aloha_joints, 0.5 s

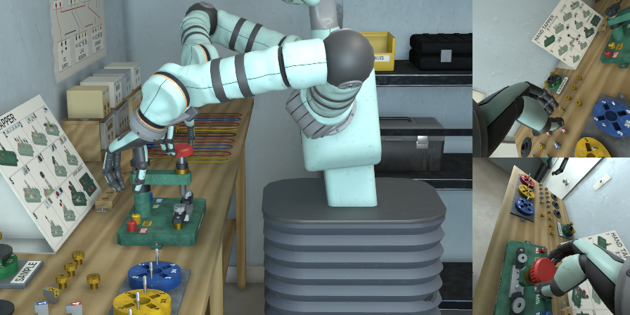R joints 113 42 -85 122 96 -68 81, 364 54 187, -6 -9 -99, 64 76 -11, 44, tips 13 9 105, 20 66 106, 5 66 105. L joints 60 124 -62 114 137 -48 -6, 403 454 218, 0 0 -100, -94 34 0, 19, tips 13 -24 105, 20 -55 105, 5 -55 105. Torso joints 253. Base. Camera 127 1760 617, 6 -96 -26, -100 -6 -1
[1.054, 2.160, -1.083, 1.982, 2.399, -0.841, -0.107, 0.23, 0.013, -0.024, 0.105, 0.020, -0.055, 0.105, 0.005, -0.055, 0.105, 1.977, 0.726, -1.490, 2.121, 1.681, -1.186, 1.407, 0.55, 0.013, 0.009, 0.105, 0.020, 0.066, 0.106, 0.005, 0.066, 0.105, 0.253, 0.000, 0.000, 0.000]

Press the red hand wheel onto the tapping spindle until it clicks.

[1.054, 2.160, -1.084, 1.981, 2.400, -0.841, -0.109, 0.24, 0.012, -0.023, 0.104, 0.020, -0.056, 0.105, 0.005, -0.055, 0.105, 1.932, 0.763, -1.480, 2.207, 1.490, -1.162, 1.514, 0.36, 0.014, 0.029, 0.102, 0.019, 0.056, 0.104, 0.005, 0.055, 0.102, 0.253, 0.000, 0.000, 0.000]
